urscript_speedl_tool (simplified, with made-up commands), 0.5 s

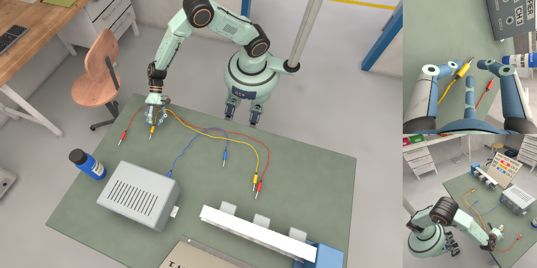R -299 953 612, -14 60 -79, -89 -42 -16, 33, tips 0 -25 147, 21 12 146, -22 12 146. Base. Camera 1005, -6 87 49, 100 7 0

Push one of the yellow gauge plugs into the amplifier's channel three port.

speedl(in_tool([-0.016, 0.001, 0.013, 0.00, 0.00, 0.00]), a=5)
rq_move(195)
set_thumb([0.000, 0.000, 0.000])
set_index([0.000, 0.000, 0.000])
set_middle([0.000, 0.000, 0.000])
set_base([0.000, 0.000, 0.000])
